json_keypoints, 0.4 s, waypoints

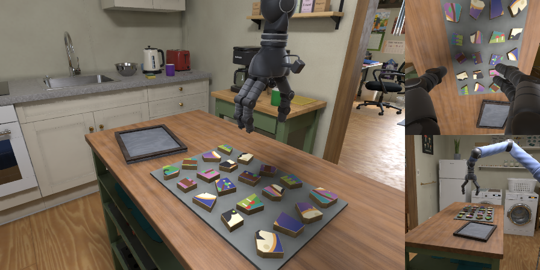R 771 -228 192, -2 1 -100, -99 16 2, 105, tips 0 -68 177, 15 59 178, -15 59 178. Base. Camera 259 -584 403, 60 70 -39, 76 -65 0
{"arm": {"points": [773.2, -229.3, 312.0, 832.3, -238.3, 190.7, 709.3, -218.4, 193.4], "thumb": [0.0, -68.0, 177.0], "index": [15.2, 59.1, 178.3], "middle": [-15.2, 59.1, 178.3]}, "base": [0.0, 0.0, 0.000]}

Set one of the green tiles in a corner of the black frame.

{"arm": {"points": [787.8, -251.4, 280.8, 831.5, -258.9, 160.0, 739.9, -241.1, 161.8], "thumb": [0.0, -54.0, 177.0], "index": [15.2, 39.7, 168.2], "middle": [-15.2, 39.7, 168.2]}, "base": [0.1, 0.8, 0.000]}
